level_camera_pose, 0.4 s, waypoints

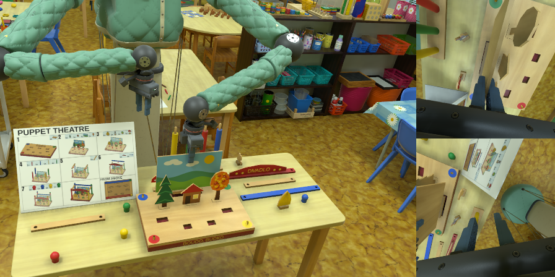R -171 688 1267, 0 100 0, -80 0 60, 32. L 24 804 1139, 0 100 -1, 31 0 -95, 5. Camera 1006, 6 53 85, 99 -11 0
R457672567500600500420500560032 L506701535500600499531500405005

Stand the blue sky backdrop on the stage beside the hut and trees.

R457672567500600499420500560032 L506703535500600499531500405000
